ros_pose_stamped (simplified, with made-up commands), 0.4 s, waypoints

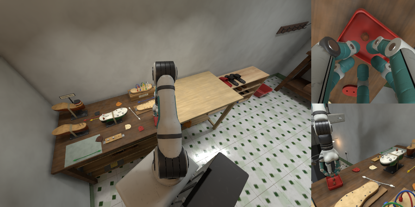R 465 -328 89, 0 0 -100, -61 79 0, 25, tips 0 -21 148, 20 -6 148, 12 16 147, -12 16 147, -20 -6 147. Base. Camera 0 131 978, 49 -45 -75, -68 -74 0
pose: {position: {x: 0.4649, y: -0.3284, z: 0.0889}, orientation: {x: -0.325, y: 0.946, z: 0.000, w: 0.002}}
gripper: {position: 0.0247}
thumb: {thumb_x: 0.0000, thumb_y: -0.0209, thumb_z: 0.1479}
index: {index_x: 0.0199, index_y: -0.0061, index_z: 0.1478}
middle: {middle_x: 0.0117, middle_y: 0.0161, middle_z: 0.1473}
ring: {ring_x: -0.0120, ring_y: 0.0162, ring_z: 0.1473}
little: {little_x: -0.0203, little_y: -0.0064, little_z: 0.1473}
base: {forward: 0.0000, left: 0.0000, turn_left: 0.000}

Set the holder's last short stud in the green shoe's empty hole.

pose: {position: {x: 0.4651, y: -0.3284, z: 0.0887}, orientation: {x: -0.325, y: 0.946, z: 0.000, w: 0.002}}
gripper: {position: 0.1581}
thumb: {thumb_x: 0.0000, thumb_y: -0.0891, thumb_z: 0.1467}
index: {index_x: 0.1075, index_y: -0.0349, index_z: 0.1334}
middle: {middle_x: 0.0527, middle_y: 0.0731, middle_z: 0.1462}
ring: {ring_x: -0.0530, ring_y: 0.0730, ring_z: 0.1463}
little: {little_x: -0.1053, little_y: -0.0340, little_z: 0.1354}
